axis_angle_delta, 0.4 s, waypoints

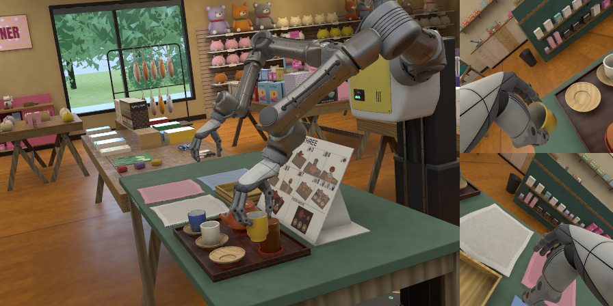R 573 -467 164, 0 0 -100, 100 1 0, 77, tips 11 4 134, 25 97 136, 7 97 136, -11 98 132. L 714 293 163, -1 0 -100, -100 0 1, 48, tips 13 -15 134, 25 -77 136, 6 -82 135, -12 -74 131. Base. Camera 1161 1380 593, -34 -92 -21, -92 37 -11

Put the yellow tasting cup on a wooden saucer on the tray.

right position: 0.0 0.0 0.0; rotation: 0.44 -0.89 0.13 0.1; gripper: 7.7; thumb: 0.0 0.0 0.0; index: 0.0 0.0 0.0; middle: 0.0 0.0 0.0; ring: 0.0 -0.1 0.0
left position: 5.0 -9.9 -3.4; rotation: 0.09 -0.99 0.05 0.4; gripper: 3.4; thumb: -0.4 -1.8 -0.3; index: -0.1 1.0 -0.2; middle: 0.0 0.4 -0.1; ring: 0.0 0.3 -0.1
base: 0.0 0.0 0.0
